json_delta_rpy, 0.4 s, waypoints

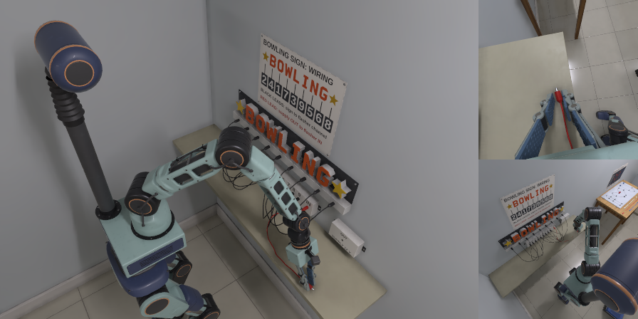R 413 -409 24, 4 -36 -93, -99 -12 0, 20. Base. Camera -145 -784 1205, 41 60 -68, 83 -56 1

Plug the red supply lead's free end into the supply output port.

{"arm": {"position": {"x": -0.2, "y": -0.4, "z": -0.1}, "rotation": {"roll": 0.0, "pitch": 0.1, "yaw": 0.0}, "grip": 0.00}}
